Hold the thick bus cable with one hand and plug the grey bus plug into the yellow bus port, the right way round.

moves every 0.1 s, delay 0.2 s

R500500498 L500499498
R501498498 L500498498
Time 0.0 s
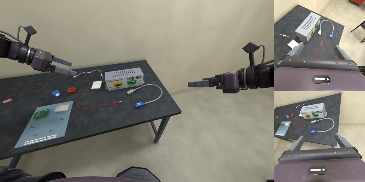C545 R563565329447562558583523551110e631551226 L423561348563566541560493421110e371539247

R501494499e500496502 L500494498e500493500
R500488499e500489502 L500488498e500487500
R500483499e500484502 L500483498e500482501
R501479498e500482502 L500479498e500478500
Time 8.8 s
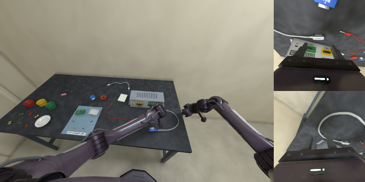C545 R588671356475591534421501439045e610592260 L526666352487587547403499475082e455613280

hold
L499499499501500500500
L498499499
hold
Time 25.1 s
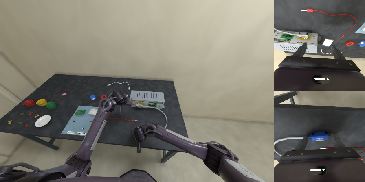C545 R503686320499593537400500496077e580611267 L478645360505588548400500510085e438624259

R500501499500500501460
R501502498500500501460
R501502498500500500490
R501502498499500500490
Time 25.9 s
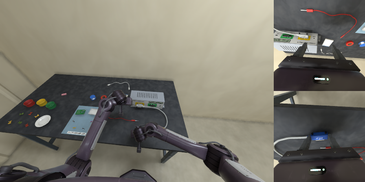C545 R503685321498593537400500496059e580611267 L478645360505588548400501510085e438624259

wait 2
R507498500
R514494501
R523491504
R530492506
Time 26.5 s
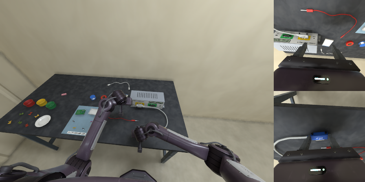C545 R506684321498593537400500495059e583611266 L478645360505588548400501510085e438624258

R532495506
R531498505e521489497
R528501505
R524503505
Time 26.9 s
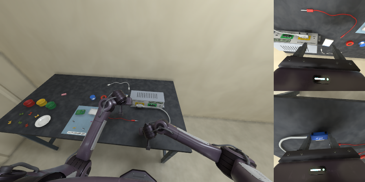C545 R519683324498593537400499495059e592607263 L478644360505588548400500510085e438624258

R519504503
R515505502
R511505501
R508505501
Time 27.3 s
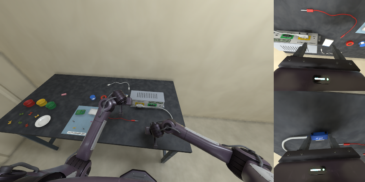C545 R528685326498593537400499495059e598605261 L478645360505588548400500510085e438624258

hold
hold
hold
R501502499500500500526
hold
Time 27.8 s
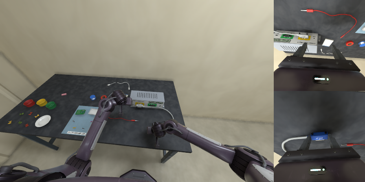C545 R530686327498593537400500495059e599604261 L478645360505588548400501510085e438624259

hold
hold
hold
hold
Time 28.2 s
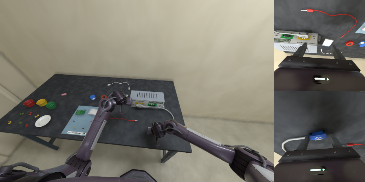C545 R530686327498593537400500495085e599604261 L478645360505588548400500510085e438624259

hold
hold
hold
hold
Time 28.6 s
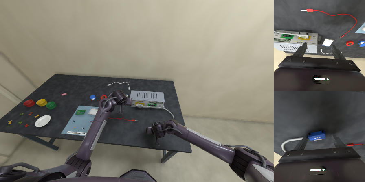C545 R530686327498593537400500495085e599604261 L478645360505588548400500510085e438624259

R500500498
R501492495
R502482491
R504470486e509495495
R507462481e510494494 L500499498
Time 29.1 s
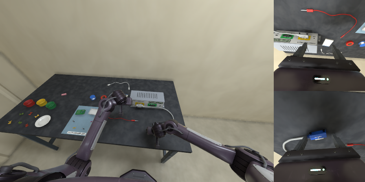C545 R530683325498593537400500495085e600604260 L478645360505588548400500510085e438624258

R512459480e510495493
R514461480e509495495
R514466483e509491500
R513472485e511483506
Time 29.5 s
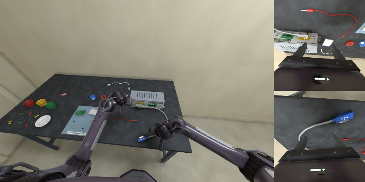C545 R534667317498593538400499495085e606601257 L478644360505588548400500510085e438624259

R512477487e512479508
R510482489e511481506
R506490493e506488504
hold
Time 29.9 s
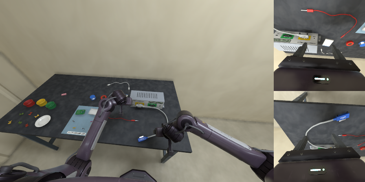C545 R540655311498593538400499495085e611593258 L478644360505588548400500510085e438624259

R499499499
hold
hold
hold
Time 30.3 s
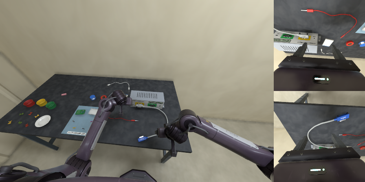C545 R541654310498593537400500495085e612592259 L478645360505588548400500510085e438624259

hold
hold
hold
hold
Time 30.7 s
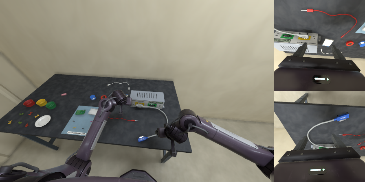C545 R541654310498593537400500495085e612592259 L478644360505588548400500510085e438624259

hold
hold
hold
hold
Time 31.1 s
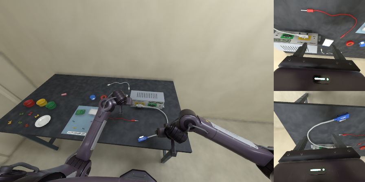C545 R541654310498593537400500495085e612592259 L478645360505588548400500510085e438624258

done
